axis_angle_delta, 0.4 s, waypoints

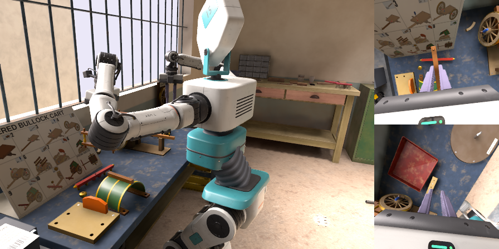R 450 -200 988, 0 0 -100, -87 -49 0, 26. L 329 391 1001, 20 5 -98, 23 -97 0, 15. Base. Camera -435 969 1334, 52 -80 -31, -83 -56 4

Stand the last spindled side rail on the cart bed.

right position: 0.0 0.0 0.0; rotation: 0.87 0.48 0.04 0.1
left position: 8.4 -11.3 2.4; rotation: -0.24 -0.70 0.67 0.6; gripper: 0.0
base: 0.0 0.0 0.0
